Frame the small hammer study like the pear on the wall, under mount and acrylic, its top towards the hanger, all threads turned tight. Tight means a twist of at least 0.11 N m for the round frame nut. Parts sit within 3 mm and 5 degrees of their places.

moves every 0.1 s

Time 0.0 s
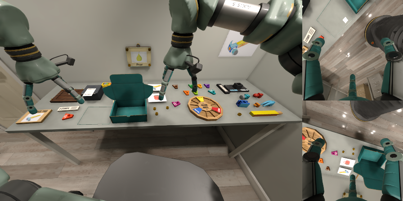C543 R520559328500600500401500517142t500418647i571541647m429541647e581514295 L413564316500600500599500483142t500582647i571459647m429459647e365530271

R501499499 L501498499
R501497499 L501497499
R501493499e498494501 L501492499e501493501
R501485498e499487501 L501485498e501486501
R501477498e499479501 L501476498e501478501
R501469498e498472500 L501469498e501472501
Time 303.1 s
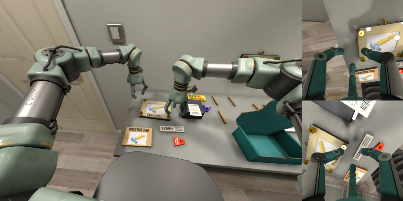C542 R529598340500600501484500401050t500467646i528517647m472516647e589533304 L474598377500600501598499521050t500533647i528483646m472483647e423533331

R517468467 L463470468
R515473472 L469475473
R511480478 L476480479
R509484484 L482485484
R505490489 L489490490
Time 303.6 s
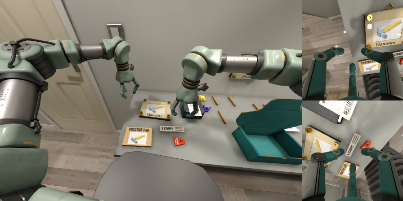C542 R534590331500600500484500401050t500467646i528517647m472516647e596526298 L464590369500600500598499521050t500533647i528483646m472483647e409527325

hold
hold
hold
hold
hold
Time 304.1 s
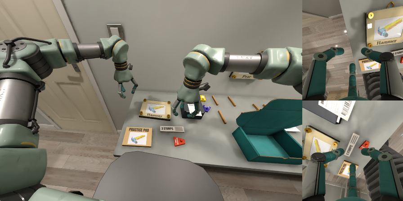C542 R535589330500600500484500401050t500467646i528517647m472516647e597526297 L462589368500600500598500521050t500533647i528483646m472483647e407526324

hold
hold
hold
hold
hold
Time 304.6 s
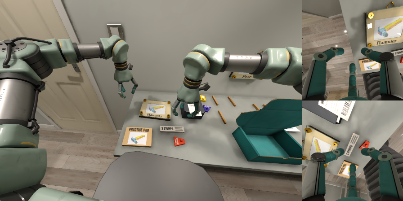C542 R535589330500600500484500401050t500467646i528517647m472516647e597526298 L463589368500600500598500521050t500533647i528483646m472483647e407526324

done
